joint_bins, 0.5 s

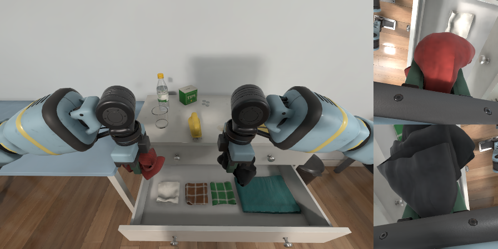R joints 107 34 -76 113 87 -101 -11, 441 -128 971, 0 0 -100, -100 2 0, 24. L joints 106 37 -75 115 88 -102 -15, 438 144 969, -1 0 -100, 100 -2 -1, 24. Torso joints 421. Base. Head 0 40. Camera 191 -1 1339, 77 0 -64, 0 -100 0

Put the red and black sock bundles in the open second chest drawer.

128 129 128 128 128 128 128 51 128 127 128 128 128 128 128 51 128 128 120 128 128 128
